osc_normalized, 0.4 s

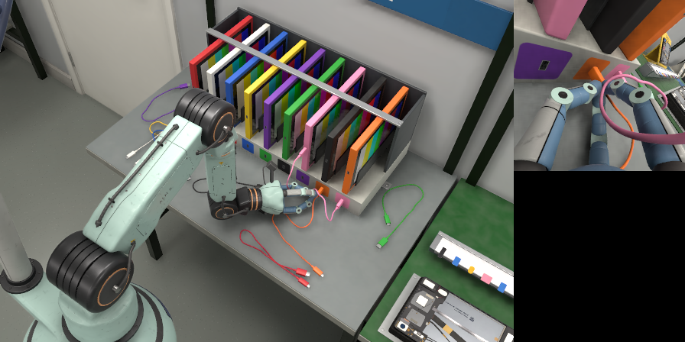R 558 -131 36, 76 -63 -17, -62 -77 14, 0, tips 0 -4 146, 6 6 147, -8 4 148. Base. Camera -185 -526 1205, 48 38 -79, 61 -79 -1

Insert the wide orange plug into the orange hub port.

[-0.004, 0.012, 0.011, 0.000, 0.000, 0.000, 1.00, 0.000, -0.083, 0.016, 0.060, 0.033, 0.017, -0.073, 0.045, 0.020, 0.000, 0.000, 0.000]
